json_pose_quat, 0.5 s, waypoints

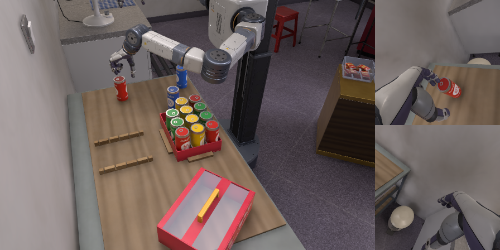R 480 -288 1133, 0 0 -100, 100 0 0, 96, tips 15 -12 123, 21 106 124, 4 106 125, -13 107 122, -28 104 102. L 617 129 989, -1 0 -100, -71 71 1, 64, tips 15 -7 125, 23 -86 125, 6 -86 126, -10 -40 66, -22 -39 60. Camera 736 1254 1649, -26 -71 -66, -94 34 0
{"right": {"position": [0.480, -0.288, 1.133], "rotation": [0.000, 0.707, 0.707, 0.000], "gripper": 0.096, "thumb": [0.015, -0.012, 0.123], "index": [0.021, 0.106, 0.124], "middle": [0.004, 0.106, 0.125], "ring": [-0.013, 0.107, 0.122], "little": [-0.028, 0.104, 0.102]}, "left": {"position": [0.617, 0.129, 0.989], "rotation": [0.003, 0.382, -0.924, -0.004], "gripper": 0.064, "thumb": [0.015, -0.007, 0.125], "index": [0.023, -0.086, 0.125], "middle": [0.006, -0.086, 0.126], "ring": [-0.010, -0.040, 0.066], "little": [-0.022, -0.039, 0.060]}}

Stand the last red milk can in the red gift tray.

{"right": {"position": [0.480, -0.287, 1.133]}, "left": {"position": [0.643, 0.098, 0.969], "rotation": [0.002, 0.380, -0.925, 0.001], "gripper": 0.063, "thumb": [0.015, -0.008, 0.125], "index": [0.024, -0.086, 0.125], "little": [-0.022, -0.040, 0.060]}}
